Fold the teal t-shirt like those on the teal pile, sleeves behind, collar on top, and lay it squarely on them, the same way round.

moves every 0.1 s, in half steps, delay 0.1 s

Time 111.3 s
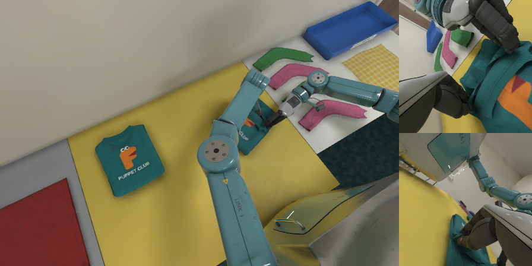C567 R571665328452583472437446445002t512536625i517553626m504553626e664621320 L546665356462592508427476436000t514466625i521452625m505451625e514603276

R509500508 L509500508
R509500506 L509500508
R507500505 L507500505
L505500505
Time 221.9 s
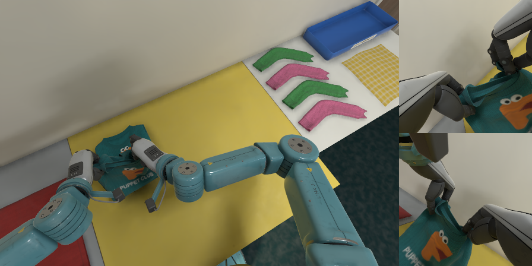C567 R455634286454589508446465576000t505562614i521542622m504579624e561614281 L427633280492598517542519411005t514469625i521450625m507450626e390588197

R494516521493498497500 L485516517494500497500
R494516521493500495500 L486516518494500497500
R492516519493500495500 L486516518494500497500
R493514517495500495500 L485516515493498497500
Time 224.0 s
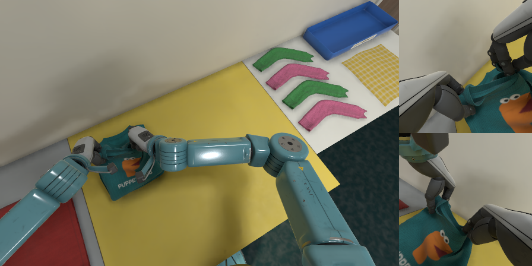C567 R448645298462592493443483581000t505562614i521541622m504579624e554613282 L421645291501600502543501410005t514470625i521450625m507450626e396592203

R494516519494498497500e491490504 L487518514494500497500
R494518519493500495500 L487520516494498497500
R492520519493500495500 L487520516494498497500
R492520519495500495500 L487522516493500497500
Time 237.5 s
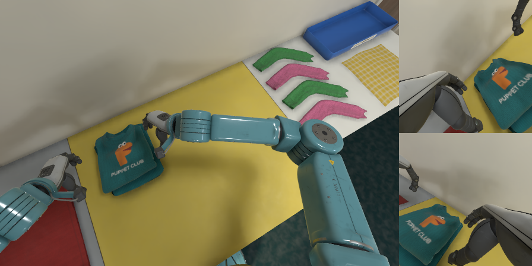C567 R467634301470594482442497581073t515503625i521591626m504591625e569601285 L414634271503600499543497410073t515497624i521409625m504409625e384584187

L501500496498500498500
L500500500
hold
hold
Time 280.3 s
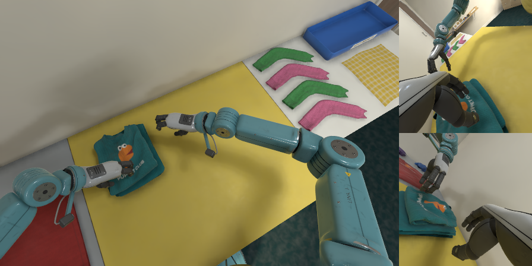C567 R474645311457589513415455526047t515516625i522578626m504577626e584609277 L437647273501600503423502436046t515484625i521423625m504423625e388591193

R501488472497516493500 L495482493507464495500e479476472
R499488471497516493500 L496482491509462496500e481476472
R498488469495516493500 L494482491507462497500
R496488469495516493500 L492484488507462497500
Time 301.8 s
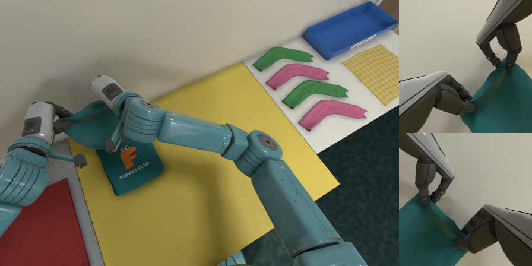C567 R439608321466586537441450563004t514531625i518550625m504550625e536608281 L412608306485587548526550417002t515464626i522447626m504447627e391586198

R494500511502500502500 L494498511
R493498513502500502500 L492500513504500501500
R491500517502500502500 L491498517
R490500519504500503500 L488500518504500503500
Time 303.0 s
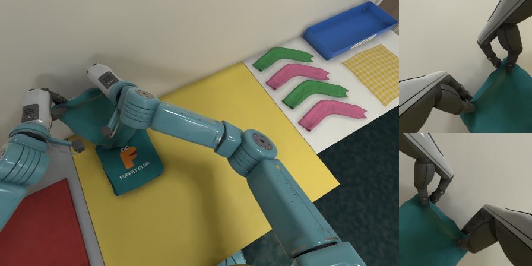C567 R432608333460582542444443560004t514531625i518551625m504550625e533607281 L405608317483582555524557422002t515464626i522447626m504447627e395589203

R494508509 L494506509504500501500
R495506507502500502500 L497504507
L497502504
Le500494500
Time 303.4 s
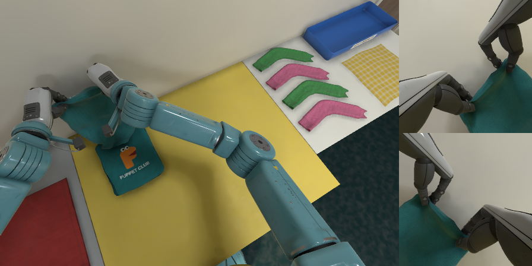C567 R431609334460581543445441559004t514531625i518551625m504550625e532607280 L405609319482581556524559423002t515464626i522447626m504447627e396590203

R502502498 L500504498
R503506496 L500506498
R503512496 L503512496
R503514496 L503512494
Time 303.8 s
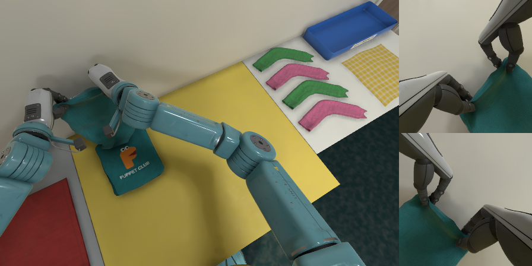C567 R432611333460581543445441559004t514531625i518551625m504550625e532608280 L405611318482581556524559423002t515464626i522447626m504447627e396590203

R503512493 L503512493
R506510491 L504512491
R506508489 L506510489
R509508485 L507506485
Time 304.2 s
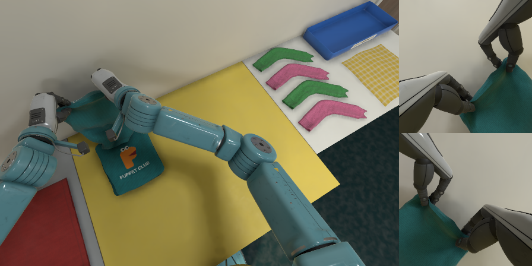C567 R433613331460581543445441559004t514531625i518551625m504550625e534610280 L406613316482581556524559423002t515464626i522447626m504447627e395592202

R510506481 L510506481
R512504480 L510506479
R514506478 L512506478
R515506476 L513504476
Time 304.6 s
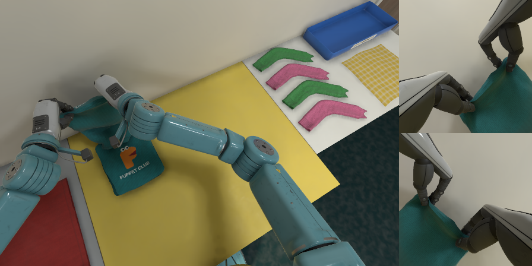C567 R435614327460581543445441559004t514531625i518551625m504550625e537613279 L408614312482581556524559423002t515464626i522447626m504447627e393594199

R513504476 L513504474
R513506476 L513506476e488502486
R513506476 L513506476e490500486
R514506478 L514506478e492504486
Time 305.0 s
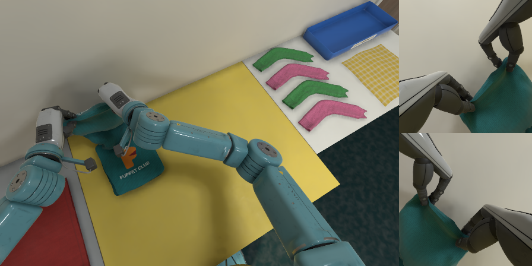C567 R438615322460581543445441559004t514531625i518551625m504550625e540616278 L411615307482581556524559423002t515464626i522447626m504447627e391595196

R512506478 L512506478e492506486
R512508478 L512508478e492506488
R512506478 L512508478500500500500
R512506480 L512506480
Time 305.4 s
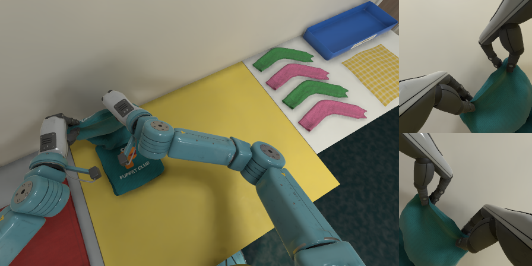C567 R441617317460581543445441559004t514531625i518551625m504550625e542619277 L414617302482581556524559423002t515464626i522447626m504447627e390596193

R512504480 L510504479
R510506481 L510506481
R509504483e512500500 L509506483
R509504485 L509504485
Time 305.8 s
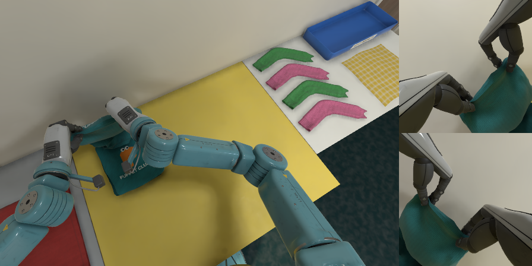C567 R443618313460581543445441559004t514531625i518551625m504550625e545620277 L416618298482581556524559423002t515464626i522447626m504447627e389598191

R508504487 L509504485
R507504487 L507504487
R506504491 L504502491
R503502493 L503502494
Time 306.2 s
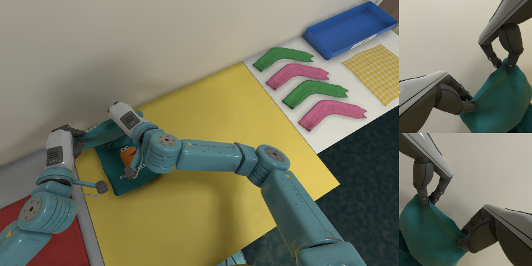C567 R444619311460581543445441559004t514531625i518551625m504550625e546621276 L417618296482581556524559423002t515464626i522447626m504447627e388598190

L503502496
hold
hold
hold
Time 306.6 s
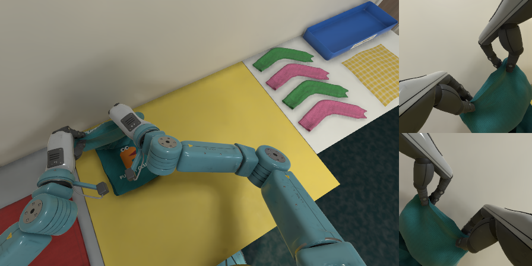C567 R445619310460581543445441559004t514531625i518551625m504550625e546621276 L418619295482581556524559423002t515464626i522447626m504447627e388599190

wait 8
R502496500500500498500 L500496500
R502490500498500498500 L500490500498500500500
R500486500 L500484500496500499500
R500482500496500497500 L500482500496500499500
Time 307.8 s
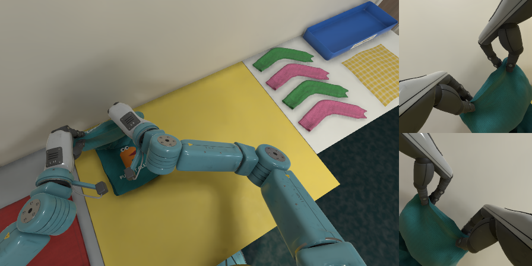C567 R445617311460582542444442560004t514531625i518551625m504550625e546620277 L418617295483582555524558422002t515464626i522447626m504447627e388597190

R500480500497500495500 L498480500496500497500
R500478502497500495500 L498478502494500497500
R498476502494500497500 L498476502494500499500
R499474504494500497500 L500474502492500499500e498472510
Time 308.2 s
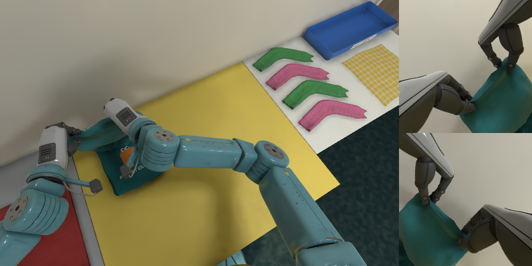C567 R445613311463584540443446561004t514531625i518550625m504550625e543617278 L418612295484584552525554420002t515464626i522447626m504447627e388594192

R499474504495500495500 L497472504492500499500e500472510
R499472504495500493500 L497474504492500499500e500472508
R498472502495500495500 L497474504492500499500
R497474504495500495500 L497474504493500497500
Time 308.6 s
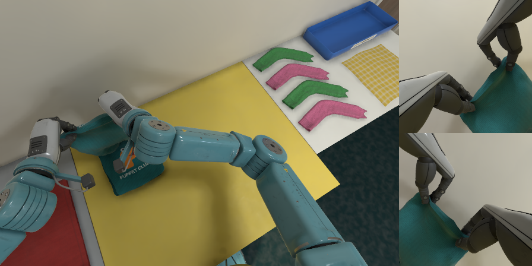C567 R444606311466587536440451563004t514531625i518550625m504550625e540612280 L417606296485587546526549417002t515464626i522447626m504447627e388588194

R497476507493500495500 L497474506493500497500
R494476509493500495500 L496476509492500499500
R494478511495500495500 L494478511492500499500
R493478513495500495500 L492480513492500499500
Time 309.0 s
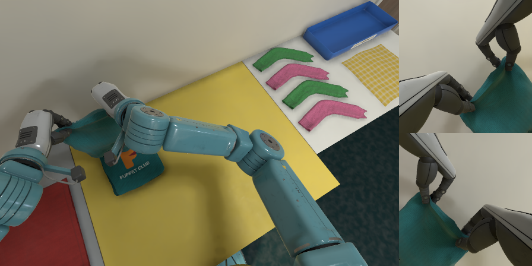C567 R443602313470590532439456565004t514531625i518550625m504550625e536607282 L417602298487590542527544414002t515464626i522447626m504447627e389584196

R493480515495500495500 L491480515494500497500
R491482515495500495500 L493482515494500497500
R492486513497500495500 L493486513494500499500
R494488511496500497500 L494488511496500499500
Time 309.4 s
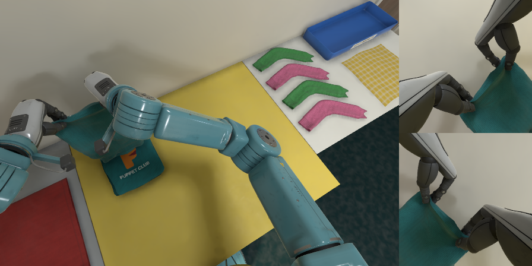C567 R441598316473592529437461567004t514531625i518550625m504550625e533602283 L415598301488592537527539412002t515464626i522448626m504447627e391580199

R496492509496500497500 L494490509496500499500
R497492507 L495492507
hold
L500498502
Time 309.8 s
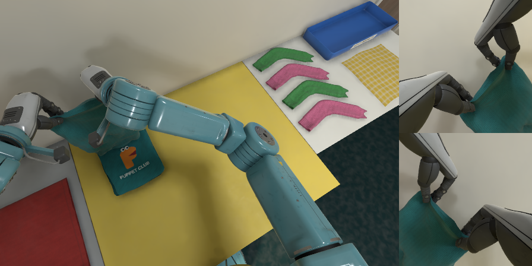C567 R441597317474593527436462567004t515531625i518550625m504550625e531600283 L414597302489593536528538412002t515464626i522448626m504447626e392579200

hold
L500500500
hold
hold
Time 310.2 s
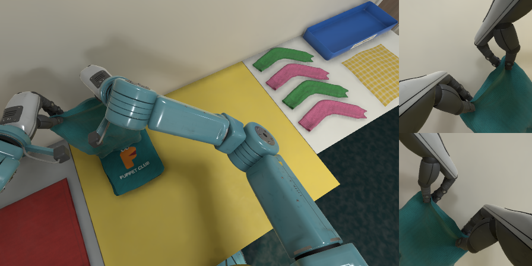C567 R441597317474593528437462567004t515531625i518550625m504550625e531600283 L414597302489592536527538412002t515464626i522448626m504447626e392579200

hold
hold
hold
hold
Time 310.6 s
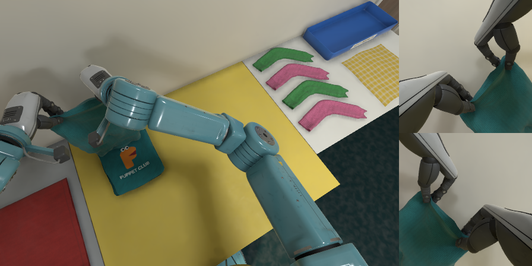C567 R441597317474593528437462567004t515531625i518550625m504550625e531600283 L414597302489592536527538412002t515464626i522448626m504447626e392579200

hold
hold
hold
hold
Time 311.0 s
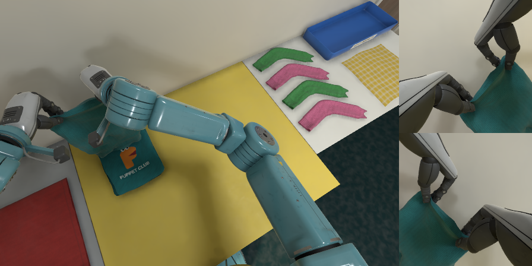C567 R441597317474593528437462567004t515531625i518550625m504550625e531600283 L414597302489593536527538412002t515464626i522448626m504447626e392579200

hold
hold
hold
hold
hold
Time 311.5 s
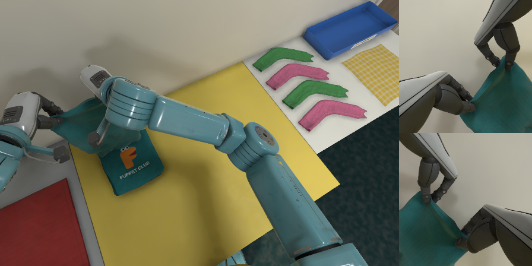C567 R441597317474593528437462567004t515531625i518550625m504550625e531600283 L414597302489592536527538412002t515464626i522448626m504447626e392579200

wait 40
R497498504 L498498502
R497496506 L497496506
R497494507502500500500 L497494507502500500500
R496492509502500502500 L494494509
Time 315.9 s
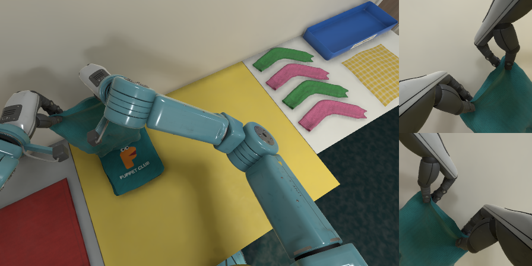C567 R440596318474592528437462567004t515531625i518550625m504550625e531600283 L413596303488592537527539412002t515464626i522448626m504447627e392579200

R493492513504500503500 L492492511504500501500
R493492515504500503500 L492492513504500501500
R491494515504500503500 L491494515504500501500
R491496517504500503500 L491496517506500503500
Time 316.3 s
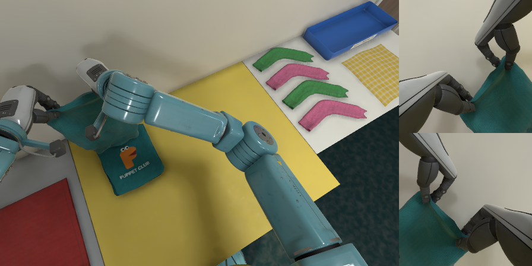C567 R439595321472591530437459566004t515531625i518550625m504550625e530599283 L412595306488591539527541413002t515464626i522448626m504447627e393579201

R490498519504500503500 L488498518506500503500
R490500519503500505500 L488500518504500501500
R490500521503500505500 L488500520504500501500e505496505
R490500521503500505500 L488500520506500501500
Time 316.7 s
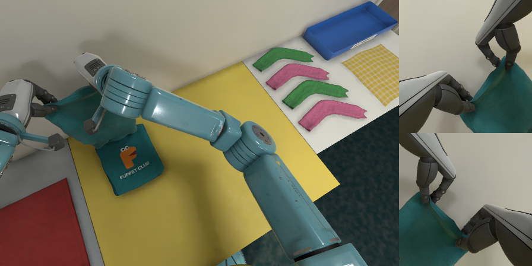C567 R436595325470590532439456565004t515531625i518550625m504550625e529598283 L410595310487590542527544414002t515464626i522448626m504447627e394579203

R490500521506500503500 L488500520506500503500
R488502520506500503500 L488502520506500503500
R488502520504500503500 L488500520506500501500
R490500521503500505500 L488500520506500501500
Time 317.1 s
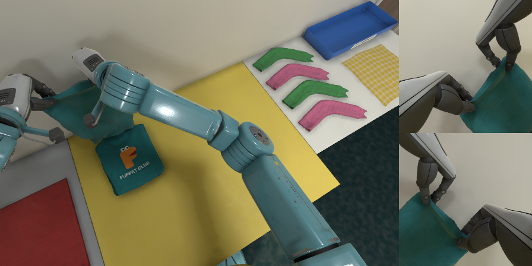C567 R434595330468588535439453564004t515531625i518550625m504550625e527598282 L407595314486588546526548416002t515464626i522448626m504447627e396580204

R490500521503500505500 L488500520
R490502519504500503500 L490502519504500501500
R490502519504500503500 L491502517506500501500
R491502517504500503500 L491502515
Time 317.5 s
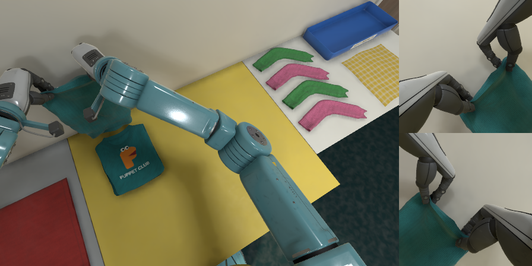C567 R432595334466587537441450563004t515531625i518550625m504550625e526598282 L405595319485586549526551418002t515464626i522447626m504447627e398580206

R493500515504500503500 L491502515504500503500
R493502513504500503500 L492502513
R494502509 L494504509502500500500
R497502507502500502500 L497502507502500500500
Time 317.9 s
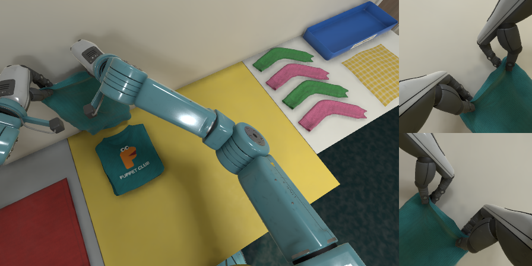C567 R430596337464585538442447562004t515531625i518550625m504550625e525597281 L403596322484585550525553419002t515464626i522447626m504447627e399581207

hold
hold
hold
hold
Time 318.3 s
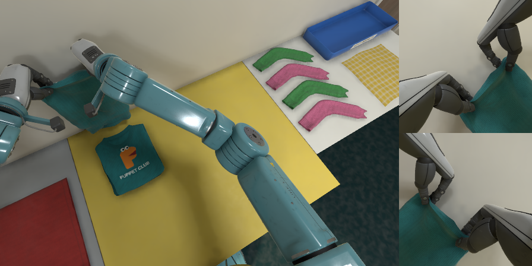C567 R430596337463585539442447562004t515531625i518550625m504550625e525597281 L403596322484585551525553419002t515464626i522447626m504447627e399581208

R500500500
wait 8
R500504500 L500504500
R500508500 L500508500
R500512500e506500503 L500512500
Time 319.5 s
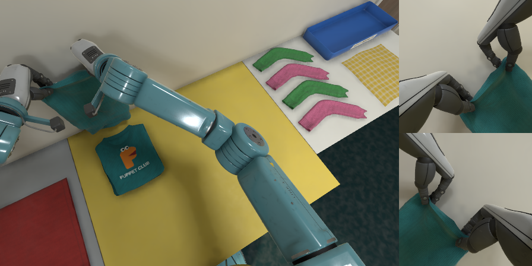C567 R430597337464585539442447562004t515531625i518550625m504550625e525598281 L403596322484585550525553419002t515464626i522447626m504447627e399582208

R500514500 L500512500
R502514498498500498500 L500514498
R502516498 L500516498
R502516498 L500518498498500500500
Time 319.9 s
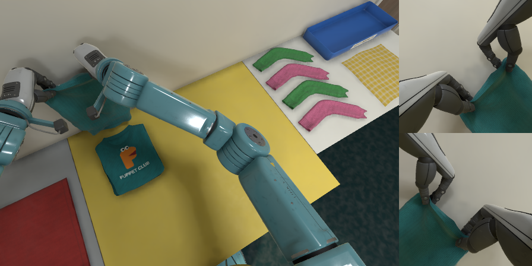C567 R430600337464585538441448562004t515531625i518550625m504550625e525598281 L403599322484585551525553419002t515464626i522447626m504447627e399583207

R502518498 L500518498
R502516498 L500514498498500500500
R503512496498500500500 L501512496
R503510493 L503510493498500500500
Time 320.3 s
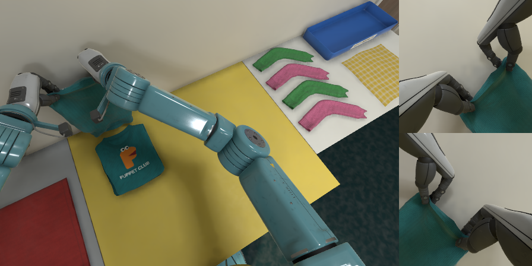C567 R430603337464585538441448562004t515531625i518550625m504550625e526601281 L403602321484585549525552418002t515464626i522447626m504447627e399585207

R506508491498500498500 L506508489496500499500
R508506487497500495500 L509506485496500497500e491494492
R510506481 L510506481496500497500
R512506478496500497500 L510506479496500499500
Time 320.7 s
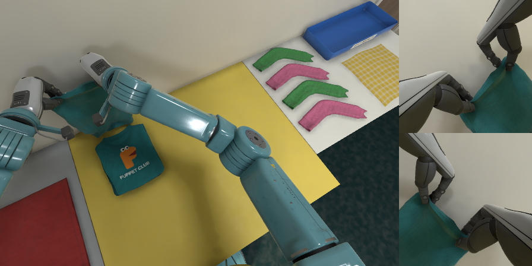C567 R432605334466587536440451563004t515531625i518550625m504550625e528602281 L405604318485587547526550417002t515464626i522447626m504447627e397585205

R512504478496500497500 L512506478496500499500
R512502478496500497500 L514504478496500499500
R512504478 L513502476496500499500
R512504478496500497500 L512502478496500499500
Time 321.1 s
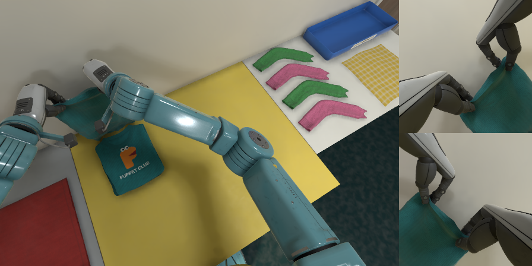C567 R434605329468588534440453564004t515531625i518550625m504550625e530604281 L407605314486588545526548416002t515464626i522448626m504447627e395585203

R512502478 L512502478496500499500
R512500478498500498500 L510502478496500499500
R514502478498500498500 L512502478496500499500
R512502478496500497500 L512502478496500499500
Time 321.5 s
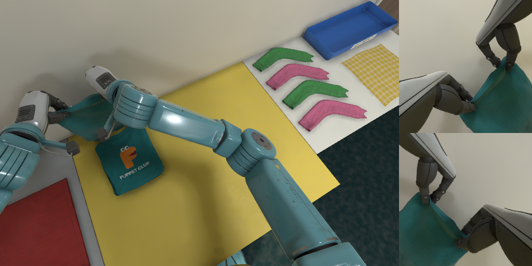C567 R437606324469589533439454565004t515531625i518550625m504550625e532606281 L410606309486589543526545415002t515464626i522448626m504447627e393586201

R512502478496500497500 L512502478
R512502478 L510502478496500497500
R512502478498500498500 L512502478
R512504480 L512504480
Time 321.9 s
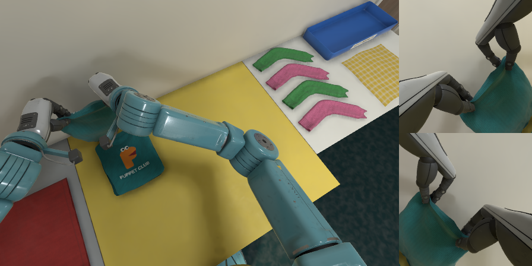C567 R440607319470590532438457566004t515531625i518550625m504550625e534607281 L413606304487590541527543414002t515464626i522448626m504447627e392586199

R512504478498500498500 L512506478498500500500e492496490
R513506476 L513506476
R513508476498500498500 L513506476498500500500
R512510478 L512508478498500500500
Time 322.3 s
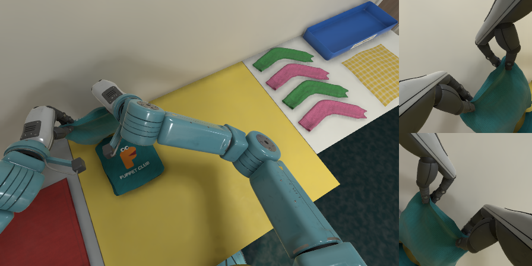C567 R443608314472591531438458566004t515531625i518550625m504550625e536609281 L416608299488591540527542414002t515464626i522448626m504447627e390586196

R512510482498500500500 L510510481
R509508485e512502502 L509510485498500500500
R506508491 L506510491
R503510494 L503510494
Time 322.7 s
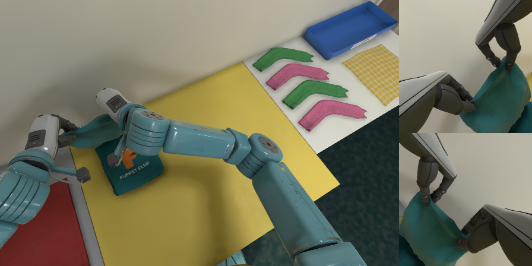C567 R444610311472591530438458567004t515531625i518550625m504550625e538611281 L418610296488591540527541413002t515464626i522448626m504447627e389588195

R500512498498498498500 L500512498
R500512500 L500512500
R500512502500500500500 L500512502
R500512502 L500512502
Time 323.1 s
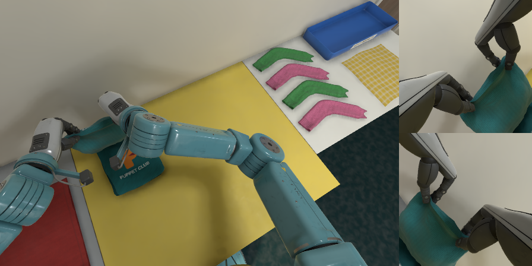C567 R444612311472591530437459566004t515531625i518550625m504550625e539612280 L418612296488591539527541413002t515464626i522448626m504447627e389589195

R500510502 L498510502
hold
hold
hold
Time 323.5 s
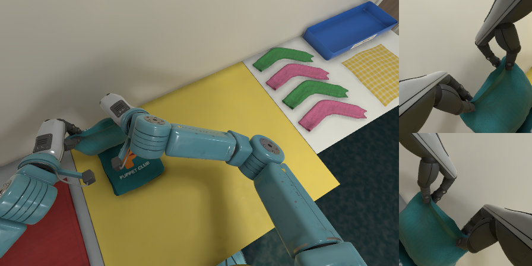C567 R444614311472591530437459566004t515531625i518550625m504550625e539613280 L417613296488591539527541413002t515464626i522448626m504447627e389590195

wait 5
R499498504 L500498502
R497494507 L497494506
R494492509 L494492509
R494490511502500502500 L494490511502500500500
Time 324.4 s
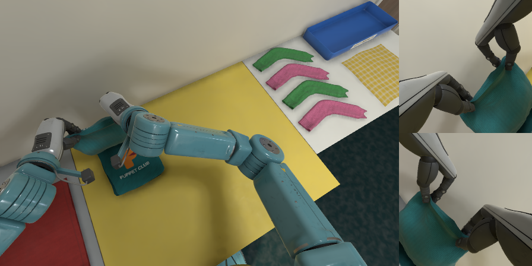C567 R444613312472591530437459566004t515531625i518550625m504550625e538612280 L417612297488591539527541413002t515464626i522448626m504447627e389589195

R493492513 L493492513
R493494515502500502500 L491494517502500502500
R491496517 L488496518502500502500
R490498519504500501500 L489498516504500501500
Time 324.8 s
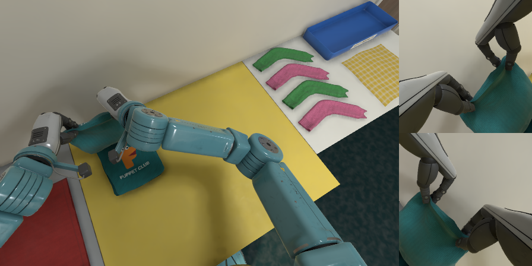C567 R442611315471591531438458566004t515531625i518550625m504550625e537611280 L415611300487591540527542414002t515464626i522448626m504447627e390589197

R490500519 L489500516
R490502519502500502500 L491502517504500501500
R491500517502500502500 L491500517
R493500515502500502500 L493500515
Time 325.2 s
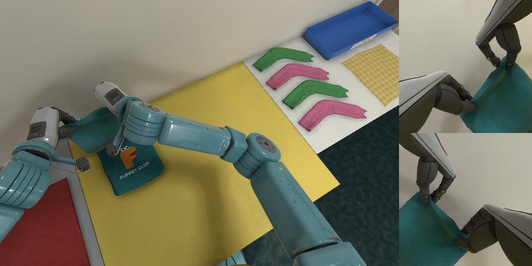C567 R440611320470590532439456565004t515531625i518550625m504550625e536610280 L413611304487589543527545415002t515464626i522448626m504447627e391589198

R494498511502500502500 L494500511502500500500
R497500507 L495500507
R497500504 L497500504
hold
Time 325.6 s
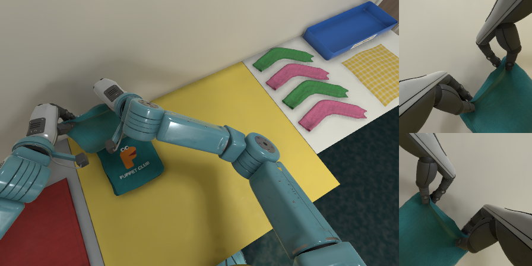C567 R439612321469589533439455565004t515531625i518550625m504550625e535610280 L412611306487589543527545415002t515464626i522448626m504447627e392590199

R500502498 L500502500e498494500
R503506496 L501506496
R503510494 L501510494
R503512494 L503512493
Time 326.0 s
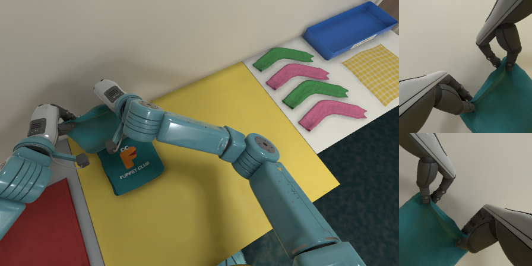C567 R439613320469589533439455565004t515531625i518550625m504550625e536611280 L412612305487589543527545415002t515464626i522448626m504447627e392589198

R505512493 L503512493
R506512491 L506512491
R508512487 L507514487
R509512485 L509512485
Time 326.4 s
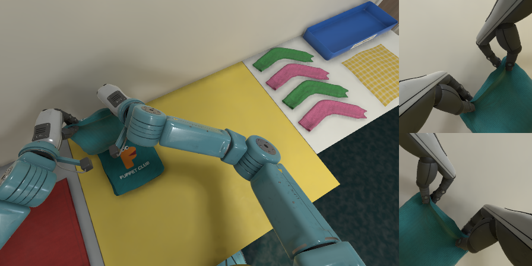C567 R440616318469589533439455565004t515531625i518550625m504550625e537613279 L413615303487589543527546415002t515464626i522448626m504447627e391591197

R509512483 L509512483
R510514481 L510512481
R512512480 L510512479
R512512478 L512512478
